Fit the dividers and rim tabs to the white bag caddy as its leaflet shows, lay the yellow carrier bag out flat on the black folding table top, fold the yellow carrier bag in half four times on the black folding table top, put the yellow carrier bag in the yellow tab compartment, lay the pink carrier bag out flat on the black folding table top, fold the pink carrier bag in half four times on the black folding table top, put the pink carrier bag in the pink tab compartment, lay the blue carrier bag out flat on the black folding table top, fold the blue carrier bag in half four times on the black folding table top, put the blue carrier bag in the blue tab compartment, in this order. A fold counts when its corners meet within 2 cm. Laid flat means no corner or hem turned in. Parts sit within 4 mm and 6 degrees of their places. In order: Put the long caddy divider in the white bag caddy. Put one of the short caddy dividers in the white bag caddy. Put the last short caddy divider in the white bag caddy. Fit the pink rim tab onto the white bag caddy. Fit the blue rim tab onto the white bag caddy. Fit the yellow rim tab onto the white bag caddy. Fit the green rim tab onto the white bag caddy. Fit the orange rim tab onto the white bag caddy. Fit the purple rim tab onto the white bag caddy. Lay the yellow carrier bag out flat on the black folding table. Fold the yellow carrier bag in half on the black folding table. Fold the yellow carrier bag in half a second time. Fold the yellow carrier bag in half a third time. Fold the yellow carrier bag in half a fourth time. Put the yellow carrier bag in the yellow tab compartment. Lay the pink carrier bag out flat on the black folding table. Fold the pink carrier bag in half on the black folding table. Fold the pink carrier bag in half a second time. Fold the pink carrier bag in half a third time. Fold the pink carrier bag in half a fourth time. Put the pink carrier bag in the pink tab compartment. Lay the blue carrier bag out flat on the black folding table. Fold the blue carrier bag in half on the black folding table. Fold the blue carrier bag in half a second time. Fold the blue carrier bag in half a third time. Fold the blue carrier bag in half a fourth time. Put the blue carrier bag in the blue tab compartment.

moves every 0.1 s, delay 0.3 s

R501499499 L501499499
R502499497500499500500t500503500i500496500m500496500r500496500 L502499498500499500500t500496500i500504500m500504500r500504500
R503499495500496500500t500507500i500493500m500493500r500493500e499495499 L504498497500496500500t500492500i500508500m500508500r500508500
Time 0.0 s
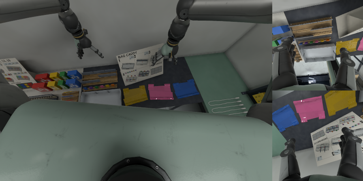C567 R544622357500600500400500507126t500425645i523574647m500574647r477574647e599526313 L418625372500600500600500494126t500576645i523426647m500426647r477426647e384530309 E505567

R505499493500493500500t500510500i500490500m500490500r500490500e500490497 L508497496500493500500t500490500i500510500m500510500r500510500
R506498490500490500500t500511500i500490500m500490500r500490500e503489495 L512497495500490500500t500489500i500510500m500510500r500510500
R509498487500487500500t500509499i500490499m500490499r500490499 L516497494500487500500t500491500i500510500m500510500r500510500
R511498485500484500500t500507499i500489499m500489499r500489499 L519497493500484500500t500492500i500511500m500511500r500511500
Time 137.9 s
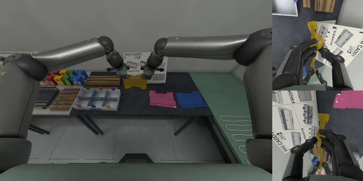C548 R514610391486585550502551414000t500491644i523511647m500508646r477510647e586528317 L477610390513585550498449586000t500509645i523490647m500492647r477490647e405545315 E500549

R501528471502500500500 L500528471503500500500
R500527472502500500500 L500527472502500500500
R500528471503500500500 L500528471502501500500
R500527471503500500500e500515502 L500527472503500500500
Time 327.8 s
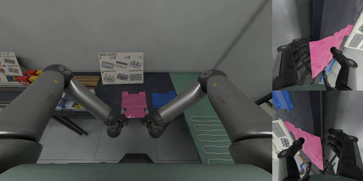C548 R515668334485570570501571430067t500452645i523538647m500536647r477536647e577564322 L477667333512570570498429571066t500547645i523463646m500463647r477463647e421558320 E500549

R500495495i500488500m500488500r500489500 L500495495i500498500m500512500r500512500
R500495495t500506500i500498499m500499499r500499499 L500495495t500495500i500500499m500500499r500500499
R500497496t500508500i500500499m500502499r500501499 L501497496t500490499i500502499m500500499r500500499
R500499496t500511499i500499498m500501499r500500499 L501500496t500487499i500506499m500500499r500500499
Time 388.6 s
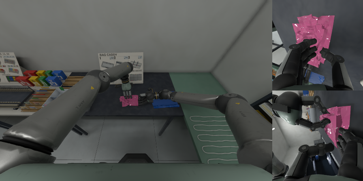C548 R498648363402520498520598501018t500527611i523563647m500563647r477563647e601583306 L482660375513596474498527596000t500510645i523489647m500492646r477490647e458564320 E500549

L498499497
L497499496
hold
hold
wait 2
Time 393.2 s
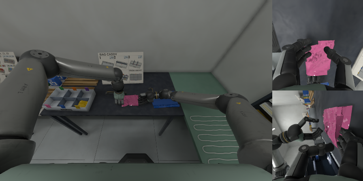C548 R498647363402520498520598501019t500527611i523564647m500564647r477564647e602582307 L465655362492598519498481598035t500527645i523474646m500474646r477475647e416544319 E500549

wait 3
L500499501
hold
L501500500
hold
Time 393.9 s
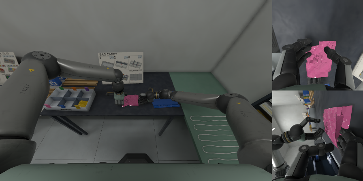C548 R498647363402520498520598501019t500527611i523564647m500564647r477564647e602582307 L465656362492598519498481598035t500527645i523474646m500474646r477475647e416545319 E500549

hold
L499499499
L499500499
L499502499500500501500
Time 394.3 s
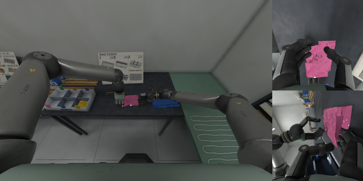C548 R498647363402520498520598501019t500527611i523564647m500564647r477564647e602582307 L466656362492598519498481598035t500527645i523474646m500474646r477475647e416545319 E500549

L500504499
L500505499500500501500
L499505499
L499505499
L500503499
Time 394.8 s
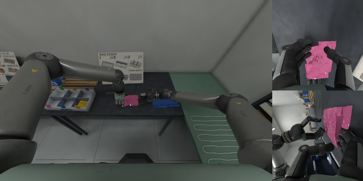C548 R498647363402520498520598501019t500527611i523564647m500564647r477564647e602582307 L466658362491598519498481598035t500527645i523474646m500474646r477475647e417546319 E500549

L500501499500500501500
hold
hold
hold
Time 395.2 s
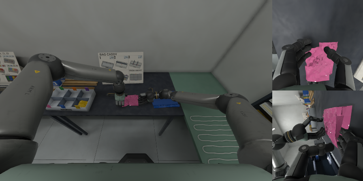C548 R498647363402520498520598501019t500527611i523564647m500564647r477564647e602582307 L466659362491598518498481598035t500527645i523474646m500474646r477475646e418547320 E500549

hold
Lr500499500
L499500499
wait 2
L500501499
L499501500r500498501
L498500500
L496500500
L495500501
L494500501
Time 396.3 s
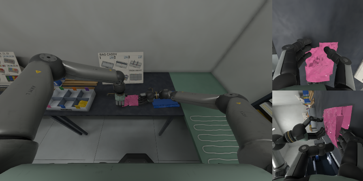C548 R498647363402520498520598501019t500527611i523564647m500564647r477564647e602582307 L466660362490598518499482598035t500527645i523474646m500474646r477475646e419547320 E500549

L493500502r500498501
L493500502
L493500502
L493500501
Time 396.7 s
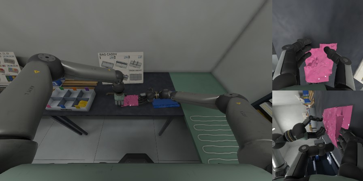C548 R498647363402520498520598501019t500527611i523564647m500564647r477564647e602582307 L464660363490598518499482598035t500527645i523474646m500474646r477475646e417547320 E500549

L493500501
L495500501
hold
hold
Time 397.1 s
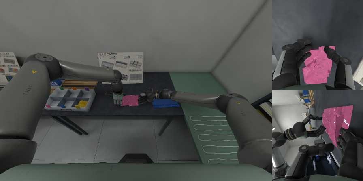C548 R498647363402520498520598501019t500527611i523564647m500564647r477564647e602582307 L461659364490598518499482598035t500527645i523474646m500474646r477474647e416547319 E500549

hold
hold
hold
hold
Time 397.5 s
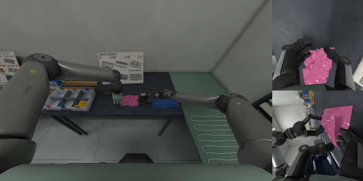C548 R498647363402520498520598501019t500527611i523564647m500564647r477564647e602582307 L460659364490598518499482598035t500527645i523474646m500474646r477474647e415547319 E500549

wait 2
R501498498
R502495498 Lr500499500
R504494499
R505495500
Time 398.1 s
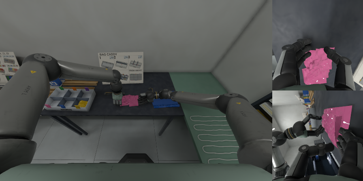C548 R498646363402520498520598501019t500527611i523564647m500564647r477564647e602582307 L460659364490598518499482598035t500527645i523474646m500474646r477474647e415547319 E500549

R508497500 Lr500500501
R511497499
R514498499
R516498499
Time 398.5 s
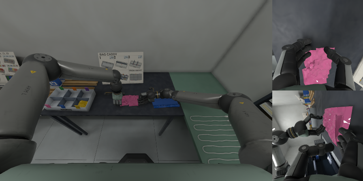C548 R500645363402521498521598500021t500527611i523565647m500565647r477566646e603581306 L460659364490598518499482598035t500527645i523474646m500474646r477474646e415547319 E500549

R517497499
R517495499
R518492499
R521487499
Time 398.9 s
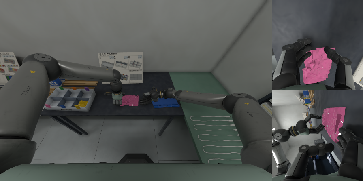C548 R506644363402521498521598500021t500527611i523565647m500566647r477566646e607580304 L460659364490598518499482598035t500527645i523474646m500474646r477475647e415547319 E500549

R523483499 Lr500499500
R522482499
R514488499
hold
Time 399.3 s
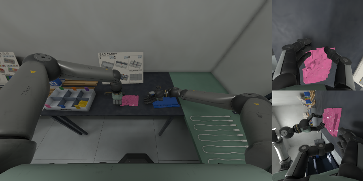C548 R515640363402521498521598501021t500527611i523565647m500566647r477566646e612577302 L460659364490598518499482598035t500527645i523474646m500474646r477474647e415547319 E500549

hold
hold
hold
L500491499
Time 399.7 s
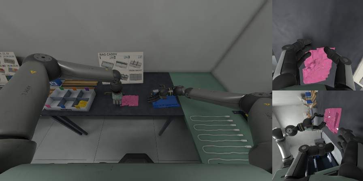C548 R520636363402521498521598500021t500527611i523565647m500566647r477566646e616573300 L460659364490598518499482598035t500527645i523474646m500474646r477474647e415547319 E500549

L500483499r500500499
L500483499r500501500
L501487499500500499500
L510492496500500497500
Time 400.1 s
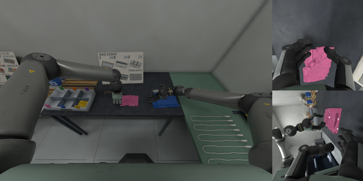C548 R520636363402521498521598500021t500527611i523565647m500566647r477566646e616573299 L460657364490598518499481598035t500527645i523474646m500474646r477474647e415546318 E500549

L521494493501501495500
L531496492501501495500
L536497491500501495500
L537499492500501496500
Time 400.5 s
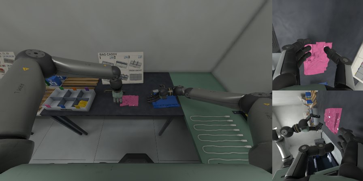C548 R520636363402521498521598501021t500527611i523565647m500566647r477566646e616573300 L464652363493598519498481598035t500527645i523474646m500474646r477475647e414543318 E500549

L534500494
L532500495500500498500e526502505
L530501496
L524502497
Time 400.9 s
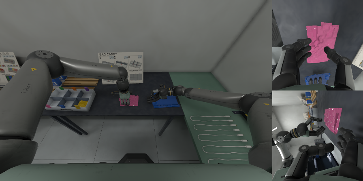C548 R520636363402521498521598500021t500527611i523565647m500566647r477566646e616573300 L480652360499598519499481598035t500527645i523474646m500474646r477475647e419545320 E500549

L516502498
L506504499501500499500
L501505501
L499506502
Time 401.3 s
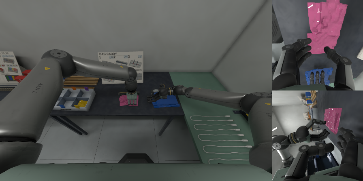C548 R520635363402521498520598500021t500527611i523565647m500566647r477566646e616572299 L491652359501598519498481598035t500527645i523474646m500474646r477475647e429545322 E500549

L500505503
L500505504
L500504505
L500504505
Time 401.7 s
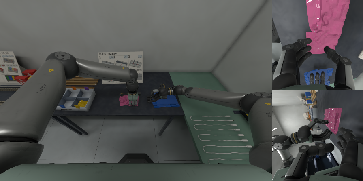C548 R520635363402521498521598500021t500527611i523565647m500566647r477566646e616572299 L493654360501598520498480598035t500527645i523474646m500474646r477475647e431547322 E500549

L500504504
L499504504
L499503503500500500500
L499503502
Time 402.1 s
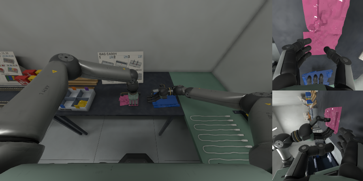C548 R520635363402521498521598500021t500527611i523565647m500566647r477566646e616572299 L493656363501598520498480598035t500527645i523474646m500474646r477475647e433548322 E500549

L499503501
L499503500
L499502499
L499501499
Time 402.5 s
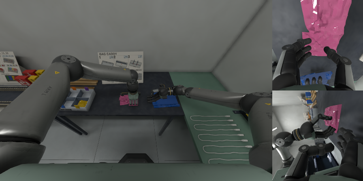C548 R520635363402521498521598500021t500527611i523565647m500566647r477566646e616572299 L493658364501598519498481598035t500527645i523474646m500474646r477475647e434550322 E500549

hold
L499501499r500499500
Lm500500501
hold
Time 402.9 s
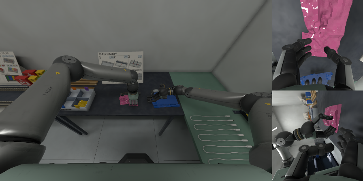C548 R520635363402521498521598501021t500527611i523565647m500566647r477566646e616572299 L493659365501598520498480598035t500527645i523475646m500474646r477475647e434551323 E500549

Li500499501
hold
hold
hold
Lm500499500r500499500
hold
hold
Lr500499500
Li500498501
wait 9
R491501521
R482503542 Li500497500
R477504546
R478504541
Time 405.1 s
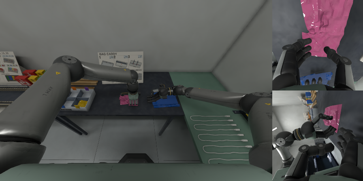C548 R520635364402521498521598500021t500527611i523565647m500566647r477566646e616572300 L493659365501598519498481598035t500527645i523475647m500475647r477474646e434551323 E500549

R480503530 Lr500500501
R480503520
R479503513 Li500498501
R477503508
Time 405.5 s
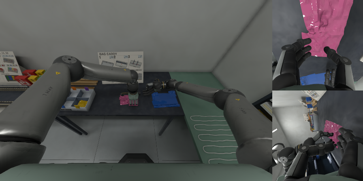C548 R512637381402520498520598500021t500527611i523565647m500566647r477566646e598579310 L493659365501598519498481598035t500527645i523474646m500474647r477474646e434550322 E500549

R477504505
R478504504
R481503503 Lr500499500
R484503501 Li500499501
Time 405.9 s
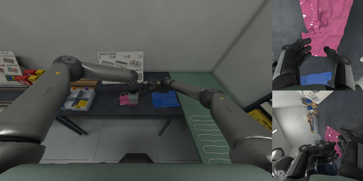C548 R502639388402520498520598500021t500527611i523565647m500566647r477566646e585583314 L493659365501598519498481598035t500527645i523474646m500474647r477475647e434550322 E500549

R489504500 L500498499
R494505499e483505500 L500494499
R496505498e484505499 L500490499
R497505498 L499487499501500500500i500501500
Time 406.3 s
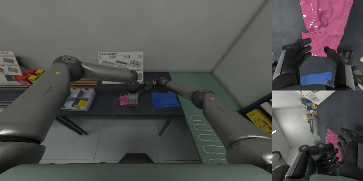C548 R494641390402520498520598500021t500527611i523565647m500566647r477566646e578585315 L493659364501598519498481598035t500527645i523474647m500474647r477475647e434550322 E500549

R497506497 L499489499505500500500i500501499
R498506498 L499491501509500500500
R499504498 L499494502510500500500
L500495504510500500500
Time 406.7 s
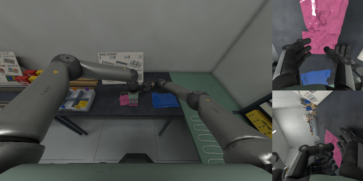C548 R493645390402520498520598500021t500527611i523565647m500566647r477566646e573588315 L493657364501598520498480598035t500527645i523473647m500474647r477474647e434549322 E500549

Ri500503499m500503499 L500496506511500500500
Ri500504499m500504498 L500496507510500500500
Ri500506498m500506498 L500497504506500500500
Ri500508498m500508497
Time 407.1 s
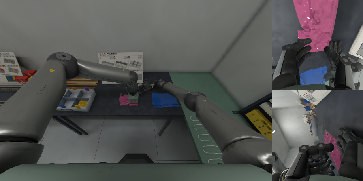C548 R492647390402521498521598501019t500527611i523564647m500564647r477564647e570590315 L493654366501594534498466594035t500527645i523474646m500474647r477474647e432547322 E500549

Ri500509497m500509497
hold
hold
L499503498
L499506497
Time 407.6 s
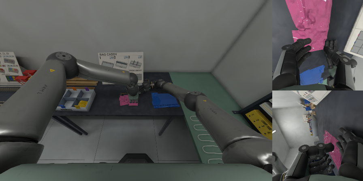C548 R492647390402521498521598501020t500527611i523565647m500565646r477564647e570590315 L493653369501591542498458591035t500527645i523474646m500474647r477474647e432547322 E500549

L499506497
L499505498
L499505499
L499504500
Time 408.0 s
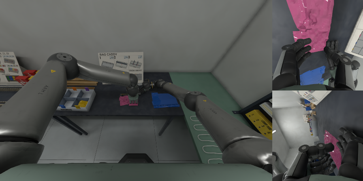C548 R492646390402520498520598501021t500527611i523566646m500566646r477565647e570590315 L493654368501591542498458591035t500527645i523474646m500474647r477474647e432548322 E500549

L500503501
L500502502
L500501502
L500500502
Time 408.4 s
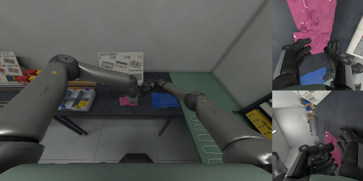C548 R492646390402520498520598501021t500527611i523566646m500566646r477565647e570590315 L493656368501591542498458591035t500527645i523474646m500474647r477474647e432549322 E500549

L500499502
L500499502
L500500503
L500500503
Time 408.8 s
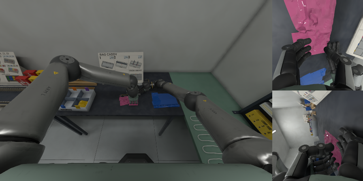C548 R492646390402520498520598501021t500527611i523566646m500566646r477565647e570590315 L493657369501591542498458591035t500527645i523474646m500474647r477474647e432550322 E500549

L499500503
L499499503
L500499503
L500499503
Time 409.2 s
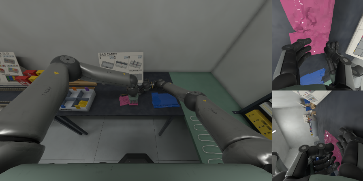C548 R492646390402520498520598501021t500527611i523566646m500566646r477565647e570590315 L493657371501591542498458591035t500527645i523474646m500474647r477474647e433550322 E500549

hold
hold
hold
hold
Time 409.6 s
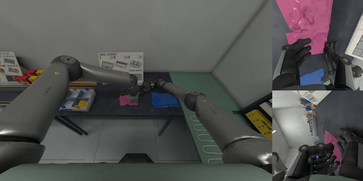C548 R492646390402520498520598501021t500527611i523566646m500566646r477565647e570590315 L493657372501591542498458591035t500527645i523474646m500474647r477474647e433550323 E500549

L500500501
L500501501
L500501501
L499501502
L499500502
L500500502
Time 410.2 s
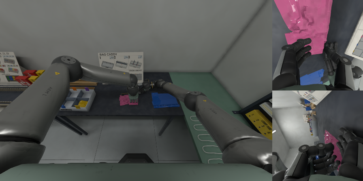C548 R492646390402520498520598501021t500527611i523566646m500566646r477565647e570590315 L493658373501591542498458591035t500527645i523474646m500474647r477474647e433551323 E500549

L500500502
L500500502
hold
L500501500
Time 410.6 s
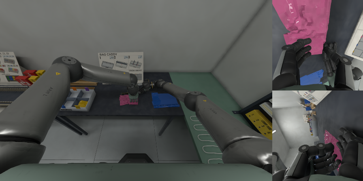C548 R492646390402520498520598501021t500527611i523566646m500566646r477565647e570590315 L493658374501591542498458591035t500527645i523474646m500474647r477474647e433551323 E500549

hold
L499502499
hold
hold
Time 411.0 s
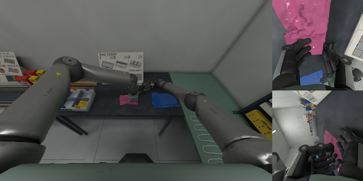C548 R492646390402520498520598501021t500527611i523566646m500566646r477565647e570590315 L493658375501591542498458591035t500527645i523474646m500474647r477474647e434551323 E500549

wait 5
R502498500
R503495502 Lr500500499
R504493502
R506492500i500495502m500495502
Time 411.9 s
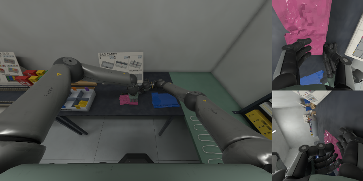C548 R492646390402520498520598501021t500527611i523566646m500566646r477565647e570590315 L493659374501591542498458591035t500527645i523474646m500474647r477474647e434552323 E500549

R513491498 L500498499r500500501
R520491496i500494502m500494502 L500495499i500500501r500500501
R518492496t500500499 L500492499
R509495497t500500497 L500493499
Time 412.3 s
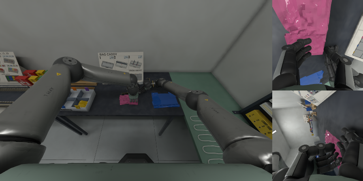C548 R495644391402521498521598500024t500527611i523569646m500569645r477566646e572588315 L493659374501591542498458591035t500527645i523475646m500475647r477475646e434552322 E500549

Rt500500496i500501500
Rm500501500
Rt500500498
R501498498t500500501 L500498499
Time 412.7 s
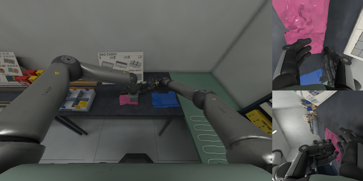C548 R500642391402521498521598500020t500527609i523565647m500565647r477566646e579586315 L493656374501591542498458591035t500527645i523474647m500474647r477474647e433550322 E500549

R507494497t500500503 L500492499
R514491495t500500503 L499486498499500500500
R519491492t500500503 L499488496496500500500
R521491488 L499494492492500500500
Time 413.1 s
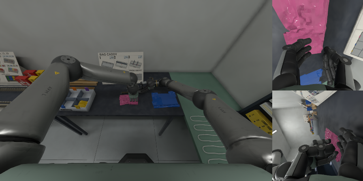C548 R501642390402521498521598500021t500527607i523566647m500566647r477566646e579586314 L493656374501591542498458591035t500527645i523474647m500474647r477474647e433550322 E500549

R523492483 L498498487489500500500
R523493478 L497500483488500500500
R524493474 L497502485489500500500
R522492473 L498503490491500500500
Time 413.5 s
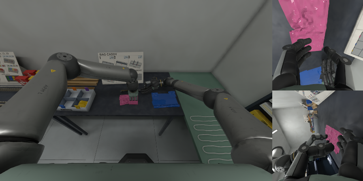C548 R510638387402521498521598500021t500527611i523566647m500566647r477566646e589582313 L493652372501594534498466594035t500527645i523474647m500474647r477475647e432548322 E500549

R514495482 L499508495494500500500
L500513497
L499515499
L498512500
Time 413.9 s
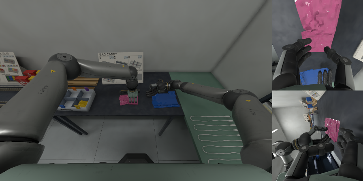C548 R520635377402521499521598500021t500527611i523566647m500566647r477566646e605577307 L492654367501598520498480598035t500527645i523475647m500474647r477475647e432548322 E500549

L498503499
L499493499
L499485499
L496483499
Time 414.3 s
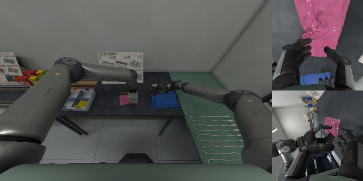C548 R520635377402521498521598500021t500527611i523566647m500566647r477566646e606576306 L492660366501598519498481598035t500527645i523475647m500474647r477475647e434552322 E500549

L481488500
L464493501e470491496
L453497500e461491493
L453498499500500499500
